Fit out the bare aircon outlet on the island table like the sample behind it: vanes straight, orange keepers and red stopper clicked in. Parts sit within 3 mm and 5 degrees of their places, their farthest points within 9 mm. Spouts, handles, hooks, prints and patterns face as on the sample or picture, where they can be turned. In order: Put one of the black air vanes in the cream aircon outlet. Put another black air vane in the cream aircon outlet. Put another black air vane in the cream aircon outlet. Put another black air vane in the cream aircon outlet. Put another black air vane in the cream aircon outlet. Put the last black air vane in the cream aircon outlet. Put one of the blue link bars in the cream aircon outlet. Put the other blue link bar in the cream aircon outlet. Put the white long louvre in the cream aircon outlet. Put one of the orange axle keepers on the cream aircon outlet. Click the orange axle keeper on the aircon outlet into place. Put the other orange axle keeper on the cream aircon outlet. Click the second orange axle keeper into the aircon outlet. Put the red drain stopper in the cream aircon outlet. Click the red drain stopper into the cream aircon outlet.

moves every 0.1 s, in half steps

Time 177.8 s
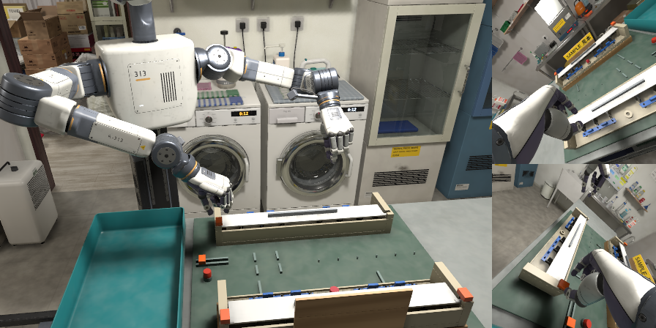C529 R476649459505600500600495508015t515526625i515568625m506543574r490540566l478539559e376567447 L556627490506599490485511598007t515469624i515438625m506457574r490460566l478461559e550604598

R500528500
R500532500
R500532500
R500528500
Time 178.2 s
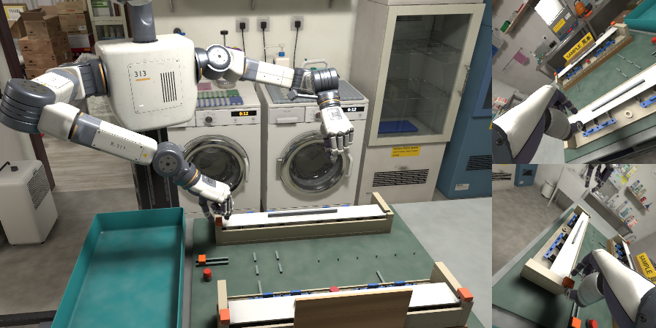C529 R476655459505600501600495508015t515526625i515568625m506543574r490540566l478539559e377571447 L556627490506599490485511598007t515469624i515438625m506457574r490460566l478461559e550604598

R500518500
hold
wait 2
Rt500507500i500496500
hold
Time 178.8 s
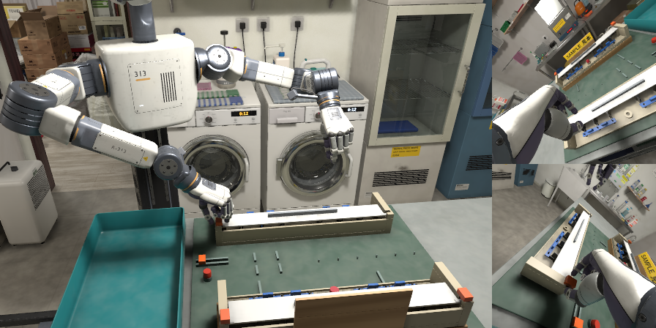C529 R476657459505600501600495508013t515527625i515567625m506543574r490540566l478539559e378572447 L556627490506599490485511598007t515469624i515438625m506457574r490460566l478461559e550604598

Rt500506500i500495500
Ri500495500
Rt500500499i500495500
Ri500495500
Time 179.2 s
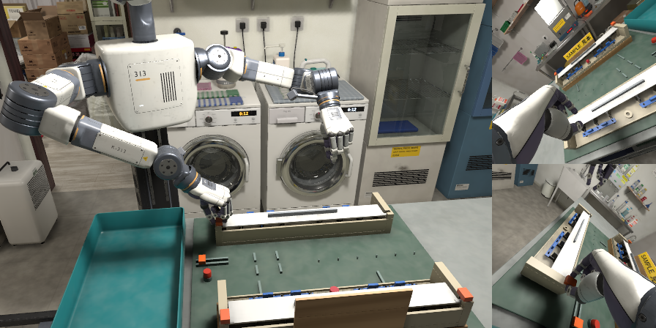C529 R476657459505600500600495508006t515531625i515562626m506543574r490540566l478539559e378572447 L556627490506599490485511598007t515469624i515438625m506457574r490460566l478461559e550604598

Rt501507498i501496498m500500499
Rt501513497i501491497m500500497r500500498l501501498
Rt501517495i502487495r500500497
Rm500500497l501501497
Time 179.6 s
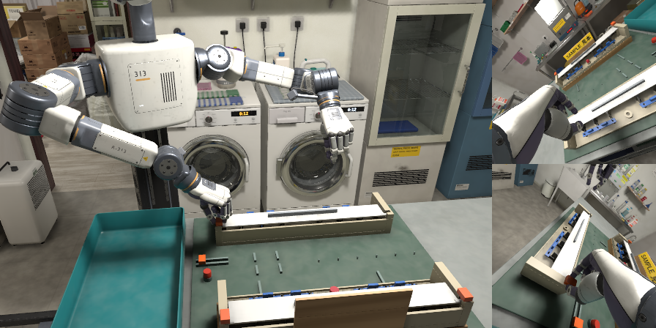C529 R476657459505600500600495508004t515533624i515561625m506544572r490540564l479540558e378572447 L556627490506599490485511598007t515469624i515438625m506457574r490460566l478461559e550604598

Rm500500497r500500497
R502496501m500500497r500500497l500500498
R502494501m500500497r500500497l500500498
hold
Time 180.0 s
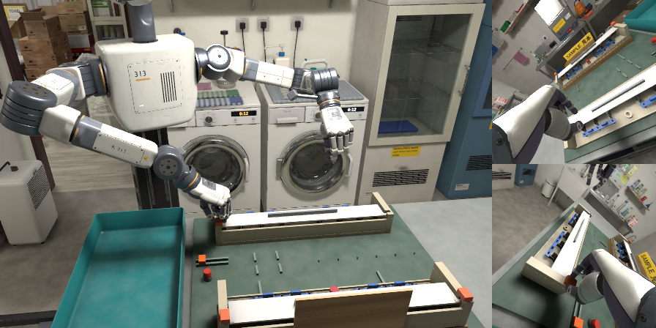C529 R476657459505600500600495508004t515533624i515561625m507544569r490540561l479540555e378572447 L556627490506599490485511598007t515469624i515438625m506457574r490460566l478461559e550604598

Rm500500497r500500497l500501498
hold
R500496500m500500497r500501498l500501498
hold
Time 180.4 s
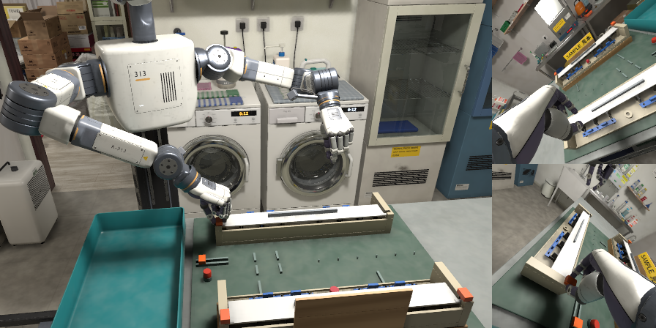C529 R476657459505600500600495508004t515533624i515561625m507544566r490540558l478541553e377572447 L556627490506599490485511598007t515469624i515438625m506457574r490460566l478461559e550604598

Rm500501497r499501499l500501498
hold
hold
Rt501508498i501493498
Rt500501500i500499500m500500501l500500501
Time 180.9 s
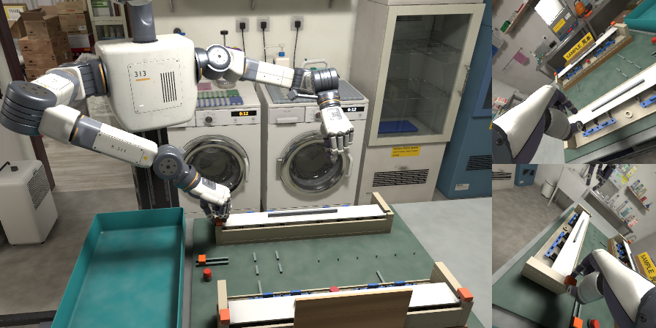C529 R476657459505600501600495508005t515533624i515561625m507545563r490541557l478542551e377572447 L556627490506599490485511598007t515469624i515438625m506457574r490460566l478461559e550604598

Rt500498500i500502500r501500500
Rt500496500i500504500
Rt500495500i500506500m500500502r500500502l500499501
Rt500495500m500501504r500499504l501497503
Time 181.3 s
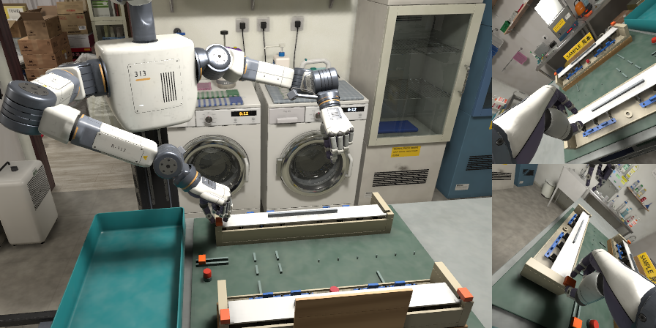C529 R477656459505600500600494508011t515528624i515565625m507545564r491541557l478542552e377572447 L556627490506599490485511598007t515469624i515438625m506457574r490460566l478461559e550604598

Rt500497500m500499506r500499503l500499503
Rm499500504r500499506
R500496500m500498505l500500502
R500486500m500499504
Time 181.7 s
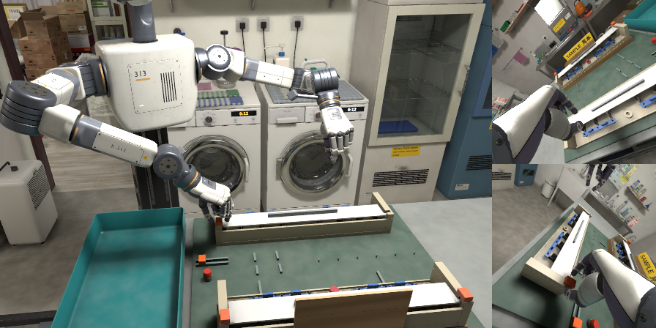C529 R476656459505600500600495508015t514526624i515568626m506544570r490540564l478540555e377572447 L556627490506599490485511598007t515469624i515438625m506457574r490460566l478461559e550604598

R497476495m500499504r500500502l500500502e493482502
R494472486499500502500l500500502
R485482468498500506500
R473502444499500510500l501499502
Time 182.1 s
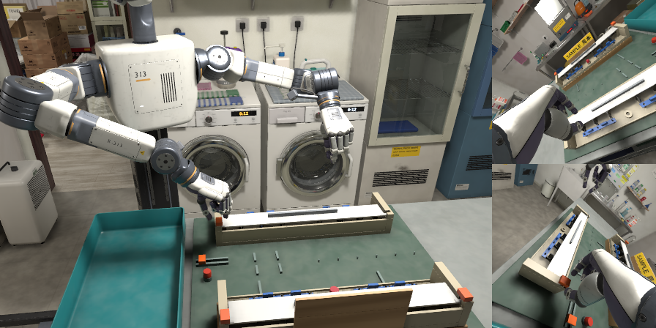C529 R475652456504600500600496508015t514525624i515568626m506543574r490540566l478540558e376569447 L556627490506599490485511598007t515469624i515438625m506457574r490460566l478461559e550604598

R465524424500500513500
R459534414500502515500
R465538422500502513500
R472542441499500510500e494530498
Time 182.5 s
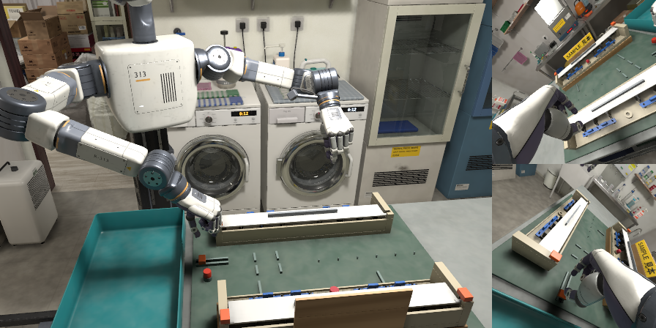C529 R469656443497600500600503507015t514525624i515568626m506543574r490540566l479539559e371576446 L556627490506599490485511598007t515469624i515438625m506457574r490460566l478461559e550604598

R483542466e502526499
R492536485
R499528496
R501514498
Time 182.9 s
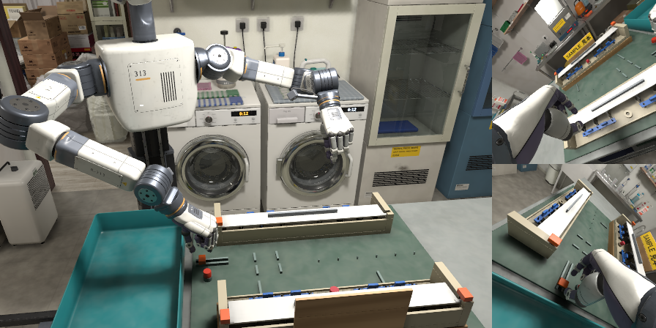C529 R466664437493600500600507507015t514525624i515568626m506543574r490540566l479539559e372580446 L556627490506599490485511598007t515469624i515438625m506457574r490460566l478461559e550604598

hold
R500500500
hold
hold
R499508502t501503499i500497499
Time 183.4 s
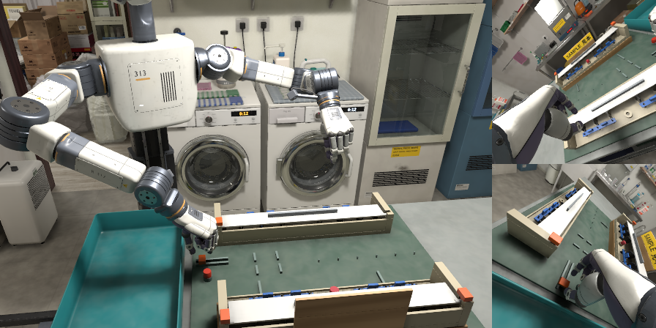C529 R466664437493600500600507507015t514526624i515568626m506543574r490540566l479539559e372581446 L556627490506599490485511598007t515469624i515438625m506457574r490460566l478461559e550604598

R501516502t501508498i501492498m500501499r500501499l500500499
R501528502t501503499i500497499m500501500r500501500l500500501
R502530501t500506499i500494499m500500499r500500499l500500499
R499530502t501509498i501491498m500500497r500500497l501500497
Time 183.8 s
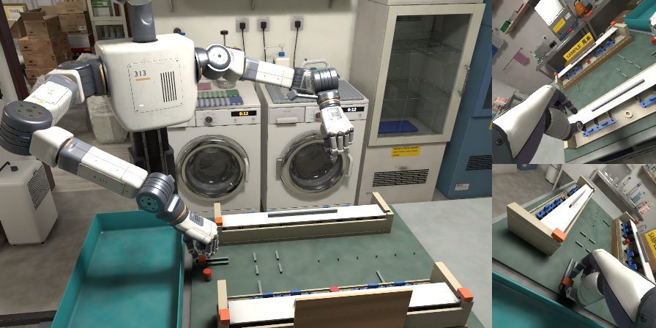C529 R466669437493600500600507507007t515531623i516563624m506544573r490540565l479539559e373583446 L556627490506599490485511598007t515469624i515438625m506457574r490460566l478461559e550604598

R499524502t501510497i501490497l501500497
R500514500t500493502i499507502m500500502r500500502l500500502
R498512501499500502500t499491503i498510503m500500502r500500502l500500502
Rt499490503i498510503m500500502
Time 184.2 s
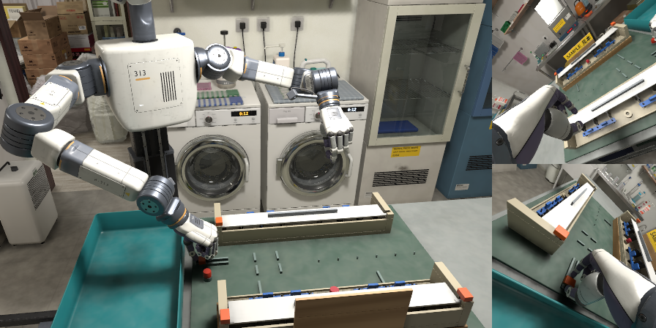C529 R466671438493600499600507507011t515528624i515566626m507544573r491540565l479539559e373585446 L556627490506599490485511598007t515469624i515438625m506457574r490460566l478461559e550604598

R500508500i500503500m500500501r499500501l500500501
Rt500499500
Rt501502499i500502500r500500501
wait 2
Rt500501500
Rt500504500i500497500
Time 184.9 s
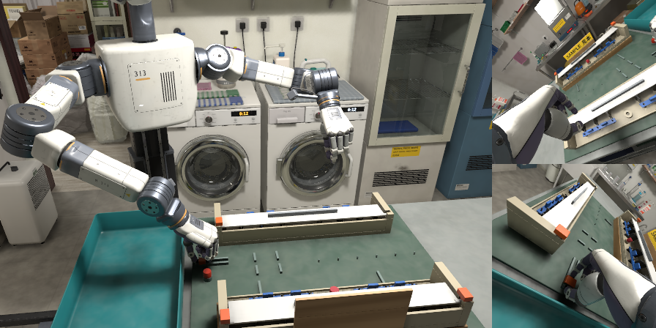C529 R466672437493600499600507507012t515527624i515565625m507544574r490540566l479539560e374585446 L556627490506599490485511598007t515469624i515438625m506457574r490460566l478461559e550604598

Ri500496500
Rt500504500i500496500
Rt499504500i500495500
Rt500504500i501494500
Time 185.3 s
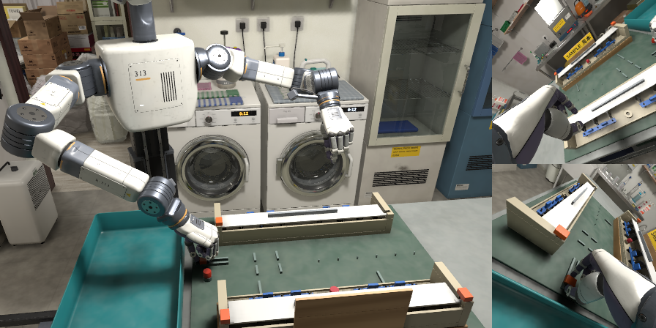C529 R467671438493600499600507507007t515532624i515563626m507543574r490540566l479539560e374585446 L556627490506599490485511598007t515469624i515438625m506457574r490460566l478461559e550604598

Rt500499500i501496500
Rt501504499i501494498r500500499l500500499
Rt501509497i502489496m500500497r500500497l500500497
Rt501514496i502487495l501500497
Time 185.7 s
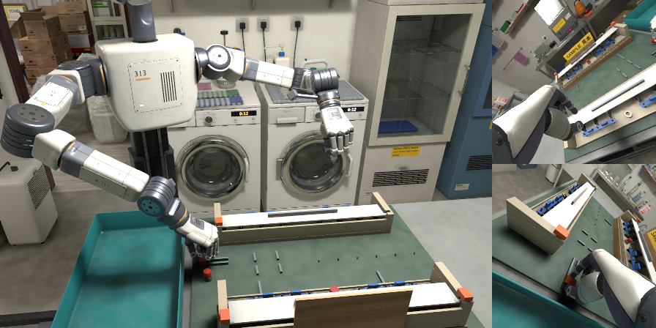C529 R466671438493600499600507507005t515532624i516562626m507544574r490540566l479539559e374585446 L556627490506599490485511598007t515469624i515438625m506457574r490460566l478461559e550604598

Rm500500497r500500497
R498498499m500500497r500500497l501501498
R498488499m500500497l501500498
R501468498500502500500m500500497r500500497l500500498e496474499
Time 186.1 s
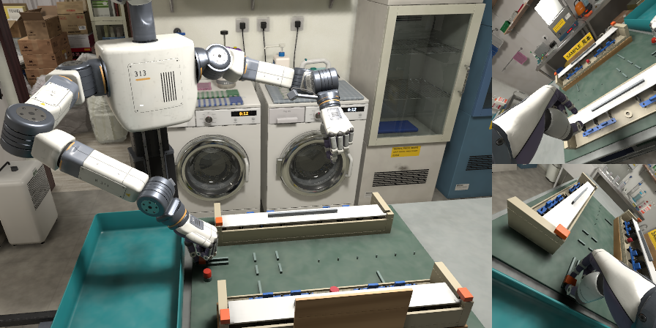C529 R466672438493600499599507507004t515533624i516561625m507544570r490540562l479540556e373585446 L556627490506599490485511598007t515469624i515438625m506457574r490460566l478461559e550604598

R501442496t501509498i501491498m500500497r500500497l500500498e492462500
R500420492500506500500t501505499i501495499m500500497l500500498e485450500
R496406486502512501500r499501498l500501499e479444502
R494398477500518500500r499502499e480434504
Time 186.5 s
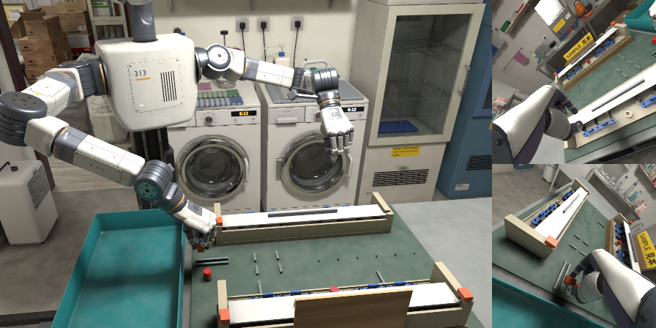C529 R466661437493600499600507505005t515533624i516562626m507544566r491540559l479540553e371576446 L556627490506599490485511598007t515469624i515438625m506457574r490460566l478461559e550604598

R492396470500524500500i500494498e477432508
R493412469500524500500e485442508
R494442473502520501500
R495478482502514501500
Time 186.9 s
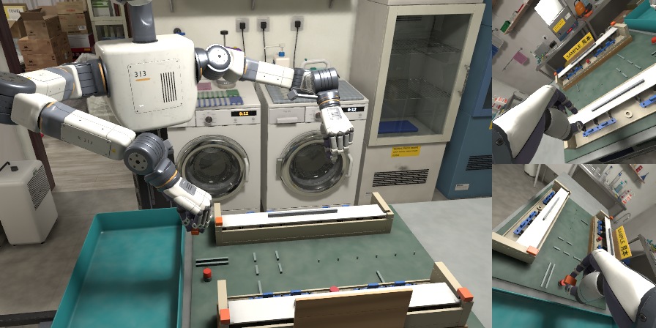C529 R465642431493600501599507489005t516532625i515561625m507544565r490542558l479541553e368566447 L556627490506599490485511598007t515469624i515438625m506457574r490460566l478461559e550604598

R499504491
R499514496
R500514500
hold
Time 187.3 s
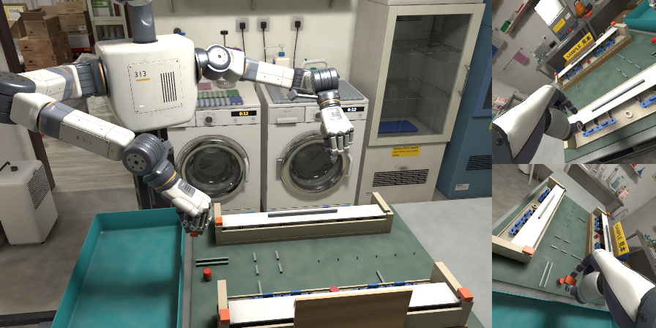C529 R464643430493600501599507486005t516532625i515561625m507544565r490542558l479541553e368566447 L556627490506599490485511598007t515469624i515438625m506457574r490460566l478461559e550604598

hold
hold
R500502500
hold
hold
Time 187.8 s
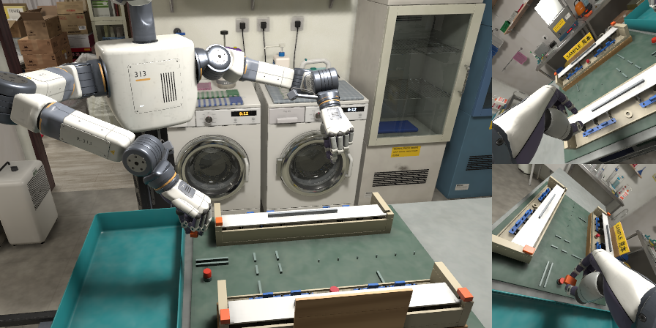C529 R464643430493600501599507486005t516532625i515561625m507544565r490542558l479541553e368566447 L556627490506599490485511598007t515469624i515438625m506457574r490460566l478461559e550604598

hold
B500500501
B500500505
B500500514
B500500525
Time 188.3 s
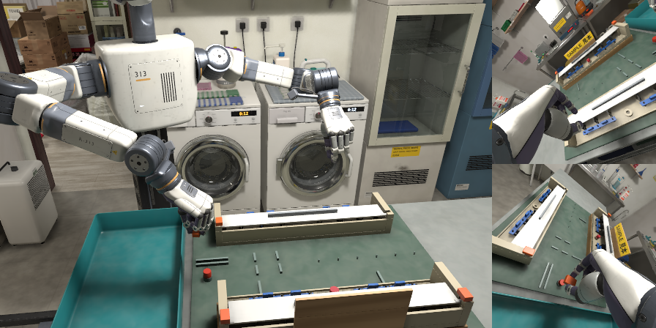C529 R465643430493600501599507487005t516532625i515561625m507544565r490542558l479541553e370566446 L557627491506599490485511598007t515469624i515438625m506457574r490460566l478461559e550604600

B500500536
B500500545
B500500554
B500500563
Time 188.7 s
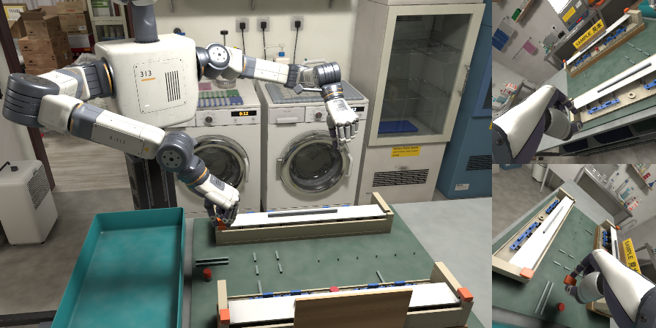C529 R483643438493600500600507499005t516532625i515561625m507544565r490542558l479541553e385566442 L566627510507599491472511595007t515469624i515438625m506457574r490460566l478461559e545604616

B500500570
B500500575
B500500580
B500500583
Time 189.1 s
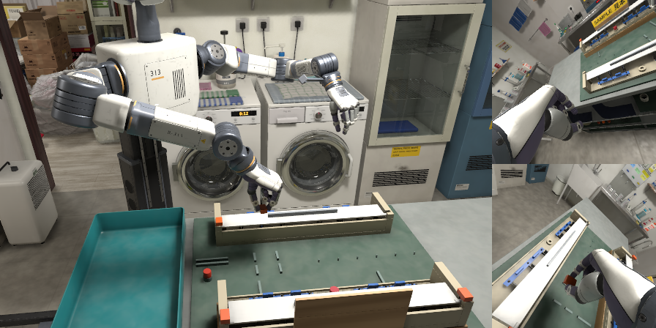C529 R509643456493600499598507520005t516532625i515561625m507544565r490542558l479541553e413566440 L575627544509599493453511588007t515469624i515438625m506457574r490460566l478461559e533604643

B500500586
B500500587
B500500585
B500500583
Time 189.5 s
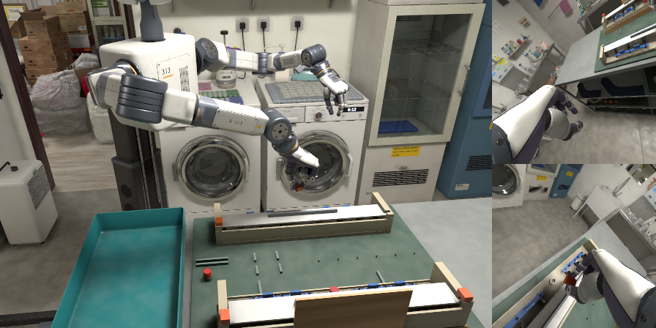C529 R532643479493600497591507541005t516532625i515561625m507544565r490542558l479541553e445566444 L578627579510599495435511576007t515469624i515438625m506457574r490460566l478461559e512604670

B500500579
B500500574
B500500569
B500500561
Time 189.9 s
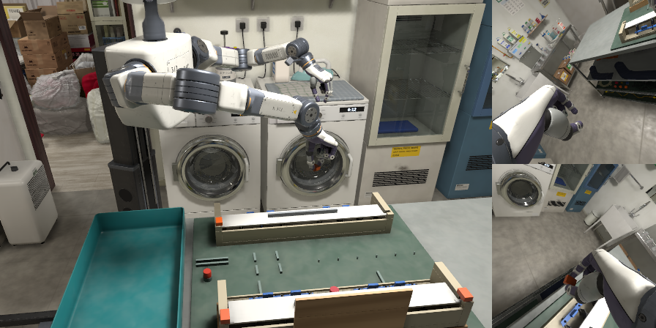C529 R551643511494600496579507562005t516532625i515561625m507544565r490542558l479541553e471566454 L571627619511599497419511558007t515469624i515438625m506457574r490460566l478461559e489604690

B500500552
B500500543
B500500533
B500500524
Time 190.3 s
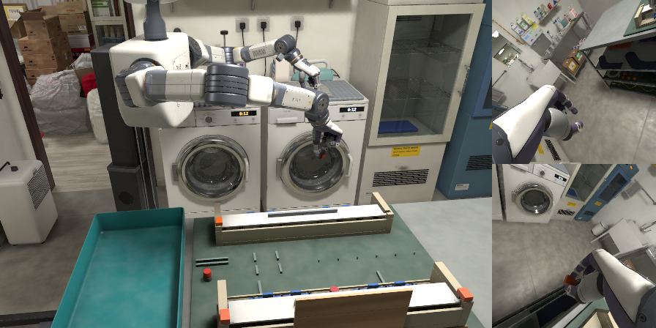C529 R557643530495600495570507571005t516532625i515561625m507544565r490542558l479541553e486566463 L563627640512599499412511547007t515469624i515438625m506457574r490460566l478461559e473604699

B500500513
hold
Rt500507498i501495499m500500501r500500501
hold
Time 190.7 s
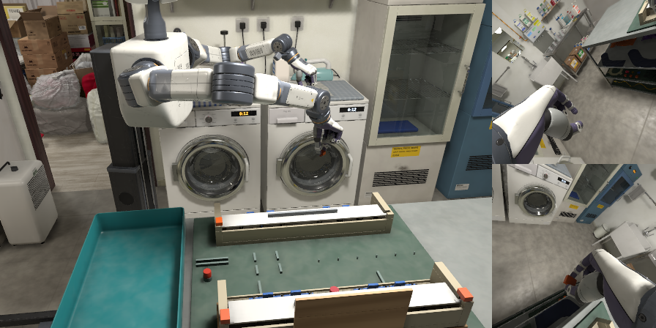C529 R558643533495600495568507573005t516532625i515561625m507544565r490542558l479541553e489566464 L562627643511599499411511545007t515469624i515438625m506457574r490460566l478461559e470604700

hold
hold
R505500491500504500500
R513502479500508500500
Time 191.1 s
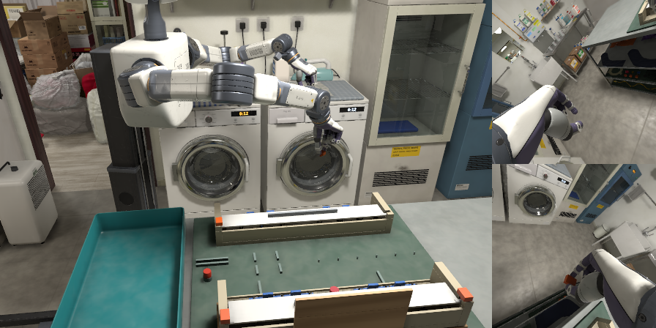C529 R558643533495600495569507572004t515533624i516562626m507544566r490542559l479541553e488566464 L562627643511599499411511545007t515469624i515438625m506457574r490460566l478461559e470604700

R526502456500514500500
R536504438500520500500
R548504417500528500500
R558506400498532499500e493506489
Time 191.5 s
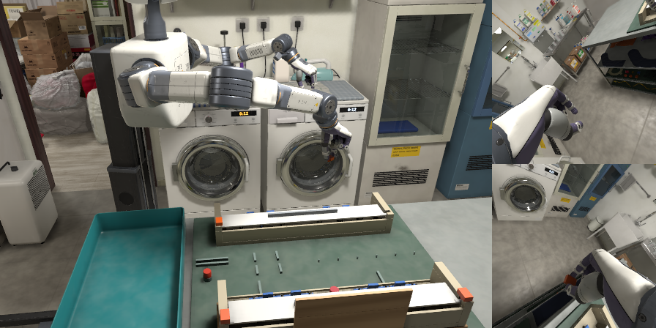C529 R565644522494600496577507563004t515533624i516562626m507544566r490542559l479541553e487568462 L562627643511599499411511545007t515469624i515438625m506457574r490460566l478461559e470604700

R562506391498536499500e496508493
R565506390498536499500e499510498
R565506390501538498500e502520499
R564506392501536498500e508520507
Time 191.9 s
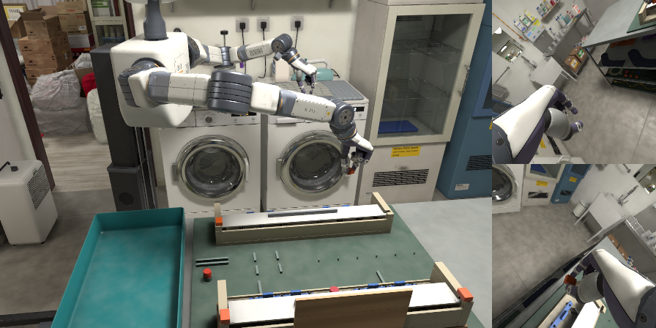C529 R577645502493600497590507544004t515533624i516562626m507544566r490542559l479541553e487570461 L562627643511599499411511545007t515469624i515438625m506457574r490460566l478461559e470604700

R563504390498536499500
R562506391498536499500
R561506395498536499500t501506498i501492498r500500499
R556508404498532499500t501508498i501491497m500501499r500501499l500501499
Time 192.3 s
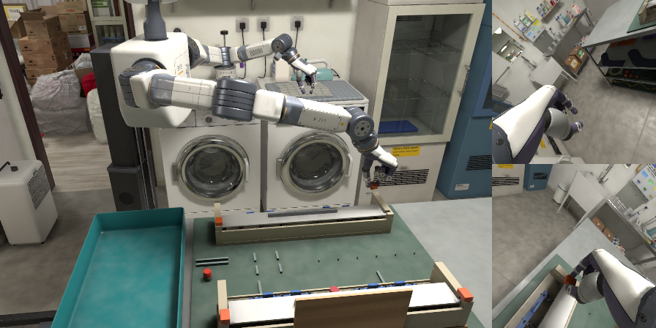C529 R588646482493600498597507522004t515533624i516562626m507544566r490542559l479541553e490576464 L562627643511599499411511545007t515469624i515438625m506457574r490460566l478461559e470604700

R546516426498524499500t501509498i501489497m500501498r500501498
R530528449499518498500t502510497i502489497m500501498l500501498
R516532474t502512496i502488496m500500498r500501498
R506526487t501511497i501489497
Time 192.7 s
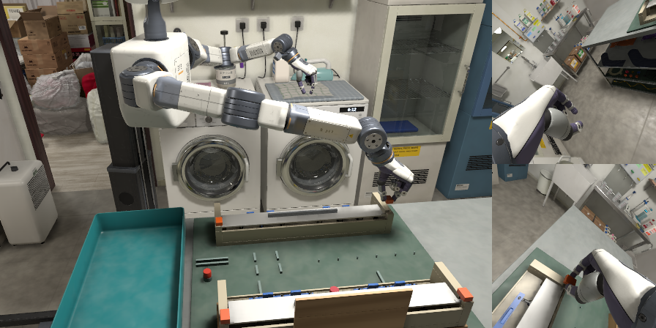C529 R595650471493600499599507509005t516533624i516562626m507545564r490542557l478542552e494583471 L562627643511599499411511545007t515469624i515438625m506457574r490460566l478461559e470604700

R501516498t500506498i500493498
R500508500t500505498i501495498m500500501r500500501l501500501
Ri501494498l501499501
Rm500500502r500499502l501499502
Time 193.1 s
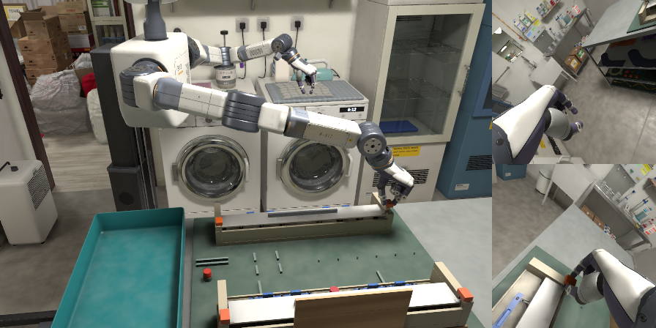C529 R595653471494600499599506509005t516533624i515562625m507545564r490543557l479542552e495585471 L562627643511599499411511545007t515469624i515438625m506457574r490460566l478461559e470604700

hold
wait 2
R499504498
R499508496
R500510494
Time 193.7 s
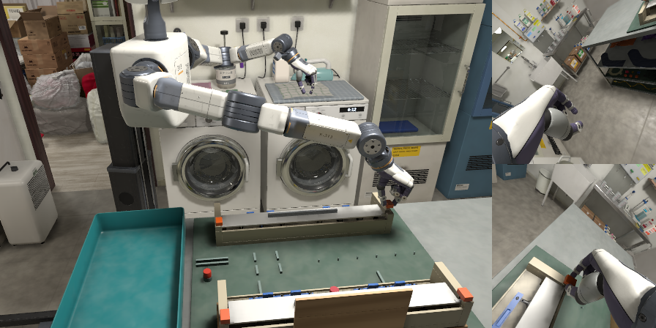C529 R595653470494600498599506509005t516533624i515562625m507545565r490542558l479541553e494585471 L562627643511599499411511545007t515469624i515438625m506457574r490460566l478461559e470604700

R502508494501500498500
hold
R499502498
hold
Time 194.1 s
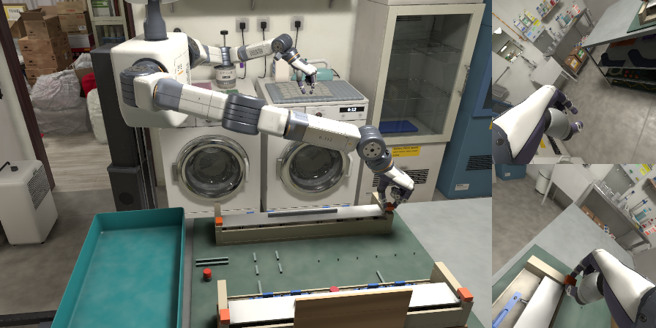C529 R595654469495600499599505509005t516533624i515562625m507545565r490542558l479541553e494586471 L562627643511599499411511545007t515469624i515438625m506457574r490460566l478461559e470604700

hold
hold
hold
R500500500501502498500
hold
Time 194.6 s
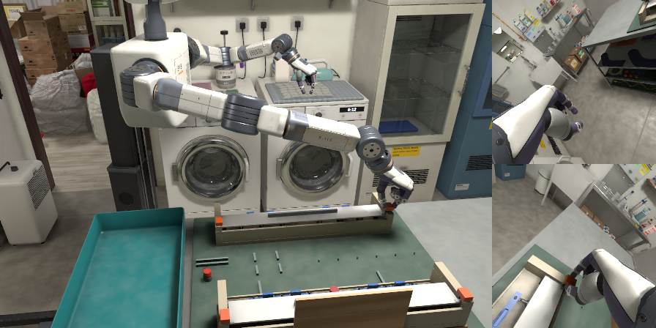C529 R595654469495600499599505509005t516533624i515562625m507545565r490542558l479541553e494586471 L562627643511599499411511545007t515469624i515438625m506457574r490460566l478461559e470604700

R498500499499500496500
hold
R498504499
R500508500
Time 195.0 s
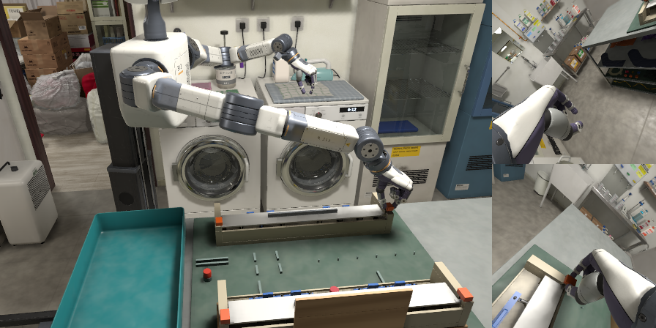C529 R595654469497600498600503509005t516533624i515562625m507545565r490542558l479541553e493586469 L562627643511599499411511545007t515469624i515438625m506457574r490460566l478461559e470604700

R500512500
R500512500
R500510500
R500508500
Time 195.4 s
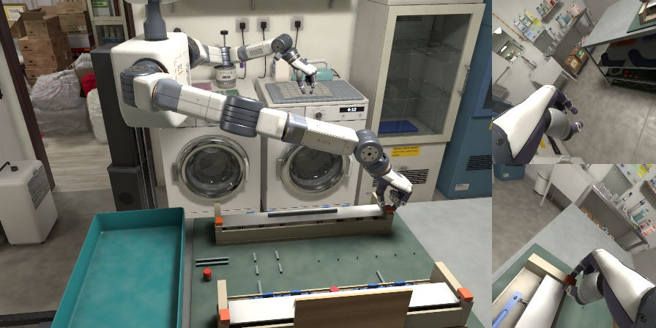C529 R595657469497600499600503509005t516533624i515562625m507545565r490542558l479541553e493587469 L562627643511599499411511545007t515469624i515438625m506457574r490460566l478461559e470604700

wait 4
Rt500503499i500497499
Rt500501500i500500501
Rt500498500i500502500
Rt500496500i500504500
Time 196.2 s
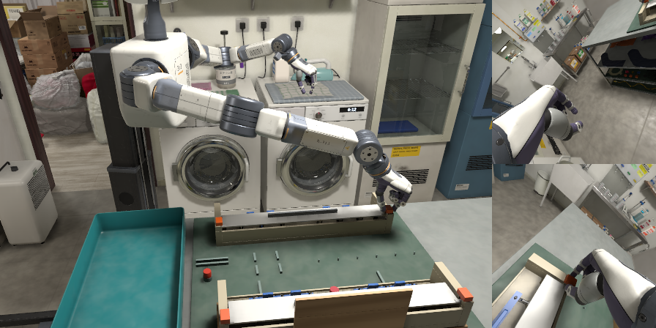C529 R595657469497600499600503509007t516532624i515564626m507545565r490542558l479541553e493587470 L562627643511599499411511545007t515469624i515438625m506457574r490460566l478461559e470604700

Rt500495500i500504499
Rt500497500
Rt500498500m500500502r500498503l500499502
Rt500498500m499501504r500499505l501498503
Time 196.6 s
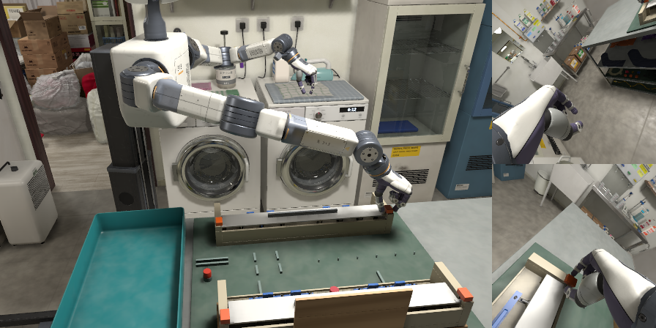C529 R595657469497600499600503509013t515528624i515567625m507545565r490542559l479541553e493587470 L562627643511599499411511545007t515469624i515438625m506457574r490460566l478461559e470604700

R500496500m500498505l501498503
R500490500m500499504r500501503l500499503e502490499
R500482500t500499501m500500502r500500502e501480498
R500472500m500500502r500500502l500500502
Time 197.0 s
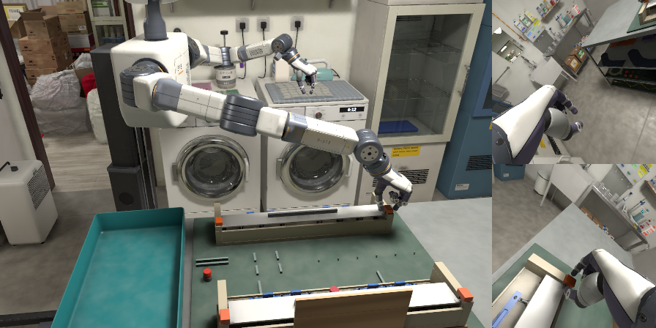C529 R595656469497600498600503509014t515526624i515568625m507544571r490541564l479539558e493586469 L562627643511599499411511545007t515469624i515438625m506457574r490460566l478461559e470604700

R500470500m500500502
R500476500r500499501l500500501
R500484500m499500502r500499501
R500492500l500501501
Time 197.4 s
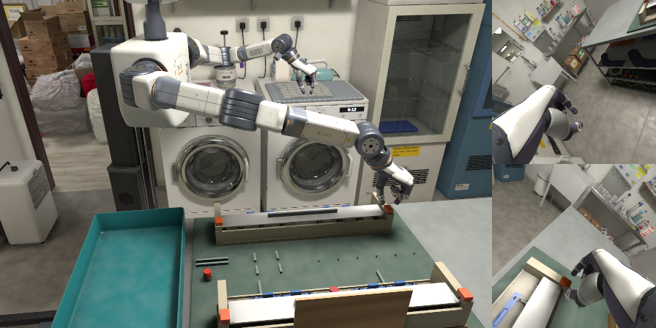C529 R595651469497600499600503509015t515526625i515568625m507543573r490540566l479539559e493583469 L562627643511599499411511545007t515469624i515438625m506457574r490460566l478461559e470604700

hold
hold
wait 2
Rt504502500i499504501m500500502
Rt528515497i500522500m500500514r500500505l500499501
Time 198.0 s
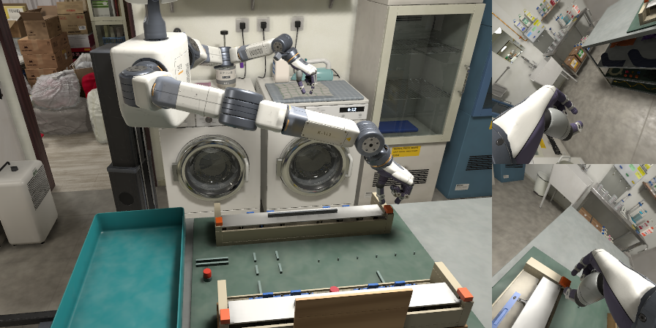C529 R595651469497600499600503509015t516526625i515569626m506543574r490540566l479539560e493582468 L562627643511599499411511545007t515469624i515438625m506457574r490460566l478461559e470604700

Rt547534485i503549491m498529546r498509535l499500516
Rt545551468i507561478m497581544r493551554l492521540
Rt519558457i509547476m499601513r492596529l483566535
Rt494547463i508523484m501575485r495588499l480579508
